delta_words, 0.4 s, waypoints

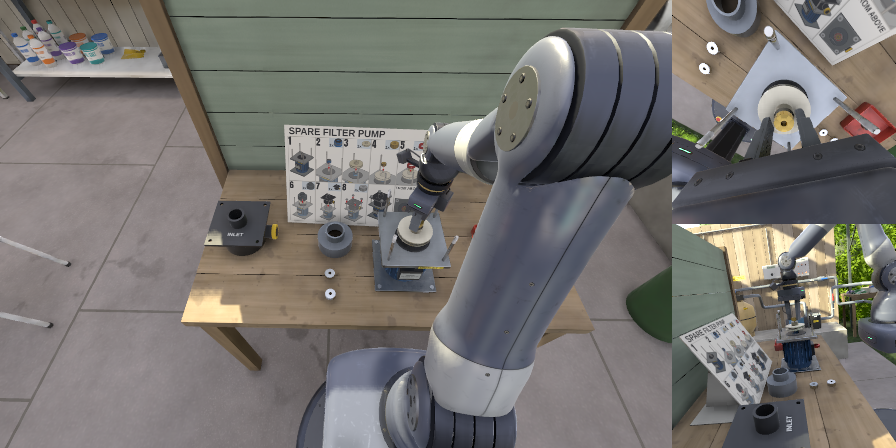R 195 577 429, -1 100 -1, 58 1 81, 34. Base. Camera 799, 0 81 59, 100 0 0

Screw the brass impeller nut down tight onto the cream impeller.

R right 0 ccw 54 B500500500
